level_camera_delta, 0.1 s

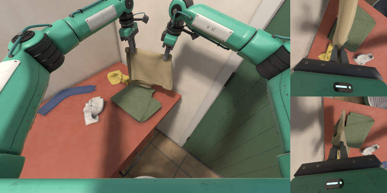R 108 310 553, -12 99 11, -37 6 -93, 10. L -64 310 620, 14 99 1, -37 6 -93, 8. Base. Head 0 48. Camera 1451, 0 75 66, 100 0 0

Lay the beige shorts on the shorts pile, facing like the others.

R501507502503512498496 L509507519503512499498 B500500500 E500500
